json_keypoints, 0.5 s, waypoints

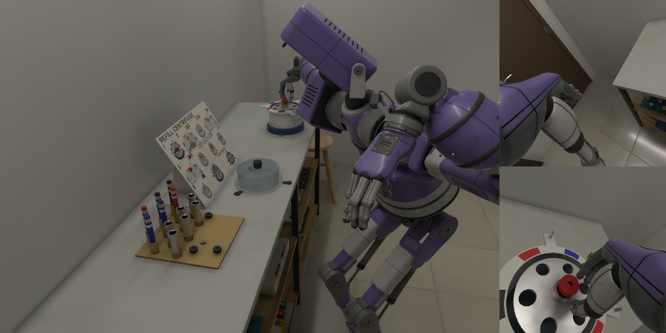R -36 -839 153, 0 0 -100, 26 -96 0, 35, tips 15 22 124, 23 72 125, 6 72 126, -10 41 65. L 330 400 340, 0 0 -100, -92 -39 0, 96, tips 15 12 123, 21 -106 124, 4 -106 125, -13 -107 122. Base. Camera 695 895 731, -25 -86 -45, -95 31 -7
{"right": {"points": [-36.6, -839.4, 273.0, -43.4, -812.4, 153.1, -28.8, -865.6, 153.0], "thumb": [14.9, 21.6, 124.2], "index": [23.5, 72.0, 125.4], "middle": [6.4, 71.7, 125.6], "ring": [-10.0, 41.0, 64.5]}, "left": {"points": [330.0, 400.1, 460.5, 276.5, 377.4, 340.5, 383.4, 422.5, 340.4], "thumb": [15.1, 12.0, 123.1], "index": [21.1, -105.7, 124.2], "middle": [4.0, -106.2, 125.3], "ring": [-12.5, -106.9, 121.5]}, "base": [0.0, 0.0, 0.000]}

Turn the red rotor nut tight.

{"right": {"points": [2.7, -817.8, 273.0, -5.0, -791.9, 153.0, 9.8, -844.1, 153.1], "thumb": [16.8, 23.0, 124.6], "index": [24.4, 71.6, 125.3], "middle": [6.4, 71.4, 125.6], "ring": [-10.0, 40.4, 65.8]}, "left": {"points": [330.7, 400.1, 459.7, 277.3, 377.1, 339.8, 384.2, 422.2, 339.6]}, "base": [0.2, 0.2, 0.000]}
